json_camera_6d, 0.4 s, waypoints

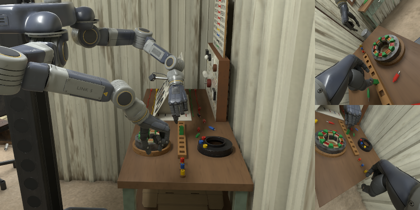R -10 140 1007, 1 94 33, 85 -18 49, 13, tips 15 27 124, 15 67 126, 6 43 74, -10 40 66, -21 39 60. L 79 58 1318, 15 94 31, 10 -33 94, 10, tips 15 -29 124, 15 -65 125, 6 -44 74, -10 -40 66, -22 -39 60. Base. Camera 583, -1 -94 -33
{"right": {"position": [-0.010, 0.140, 1.007], "rotation": [-0.526, -0.276, 0.805, 0.850, -0.185, 0.493], "gripper": 0.013, "thumb": [0.015, 0.027, 0.124], "index": [0.015, 0.067, 0.126], "middle": [0.006, 0.043, 0.074], "ring": [-0.010, 0.040, 0.066], "little": [-0.021, 0.039, 0.060]}, "left": {"position": [0.079, 0.058, 1.318], "rotation": [-0.983, 0.111, 0.148, 0.105, -0.326, 0.939], "gripper": 0.010, "thumb": [0.015, -0.029, 0.124], "index": [0.015, -0.065, 0.125], "middle": [0.006, -0.044, 0.074], "ring": [-0.010, -0.040, 0.066], "little": [-0.022, -0.039, 0.060]}, "base": [0.000, 0.000, 0.000]}

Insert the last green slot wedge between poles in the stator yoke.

{"right": {"position": [-0.010, 0.140, 1.007], "rotation": [-0.526, -0.276, 0.805, 0.850, -0.184, 0.493], "gripper": 0.013, "thumb": [0.015, 0.027, 0.124], "index": [0.015, 0.067, 0.125], "middle": [0.006, 0.043, 0.073], "ring": [-0.010, 0.040, 0.066], "little": [-0.021, 0.039, 0.060]}, "left": {"position": [0.100, 0.060, 1.328], "rotation": [-0.980, 0.157, 0.119, 0.061, -0.328, 0.943], "gripper": 0.010, "thumb": [0.015, -0.028, 0.125], "index": [0.015, -0.064, 0.125], "middle": [0.006, -0.043, 0.074], "ring": [-0.010, -0.040, 0.066], "little": [-0.022, -0.039, 0.060]}, "base": [0.000, 0.000, 0.000]}
